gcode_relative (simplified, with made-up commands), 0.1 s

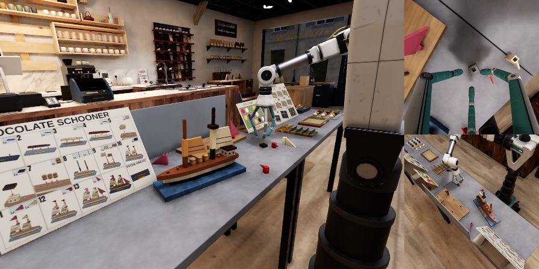R 444 -386 67, 0 0 -100, -100 -10 0, 50, tips 0 -32 200, 27 16 200, -27 16 199. Base. Camera -13 535 386, 66 -69 -30, -73 -68 -3

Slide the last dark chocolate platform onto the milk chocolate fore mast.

G91 G1 X0.1 Y-1.1 Z-4.5 A0.0 B0.0 C0.0 S50.3
